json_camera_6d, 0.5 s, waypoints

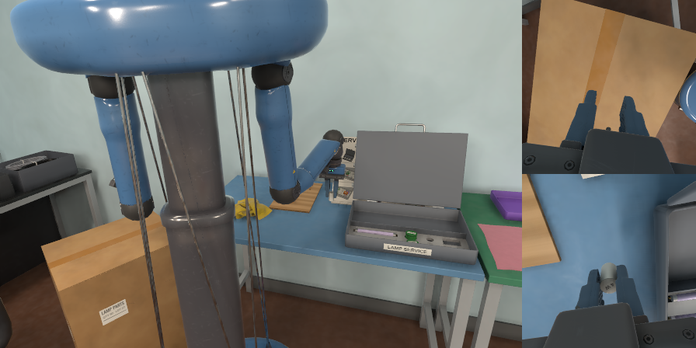R 282 79 1308, 5 93 36, 94 8 -33, 20. L -517 99 1380, -5 79 61, 71 46 -54, 31. Base. Camera 647, -6 -93 -35
{"right": {"position": [0.282, 0.079, 1.308], "rotation": [0.336, -0.349, 0.875, 0.941, 0.079, -0.330], "gripper": 0.020}, "left": {"position": [-0.517, 0.099, 1.380], "rotation": [0.705, -0.402, 0.584, 0.708, 0.461, -0.536], "gripper": 0.031}, "base": [0.000, 0.000, 0.000]}

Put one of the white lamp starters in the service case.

{"right": {"position": [0.435, 0.117, 1.191], "rotation": [0.336, -0.348, 0.875, 0.940, 0.071, -0.333], "gripper": 0.015}, "left": {"position": [-0.517, 0.099, 1.381], "rotation": [0.705, -0.402, 0.585, 0.708, 0.461, -0.536], "gripper": 0.031}, "base": [0.000, 0.000, 0.000]}
